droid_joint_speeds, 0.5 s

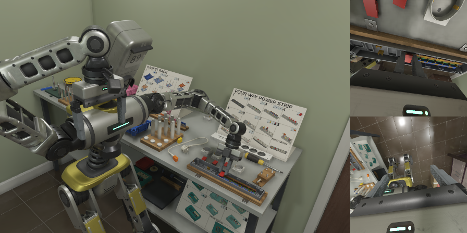R joints 164 40 -115 96 -33 112 -125, 282 -192 471, 0 0 -100, 0 -100 0, 110. L joints 22 81 -32 102 99 -76 105, 369 378 45, 1 -35 -94, 100 2 1, 19. Torso joints 376. Base. Camera 775 -522 793, -55 70 -45, 77 64 5

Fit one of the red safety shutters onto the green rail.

[0.00, 0.00, 0.00, 0.00, 0.00, 0.00, 0.00, 0.00, -0.02, -0.03, -0.02, -0.02, -0.02, 0.03, -0.02, 1.00, 0.000, 0.000, 0.000, 0.000]
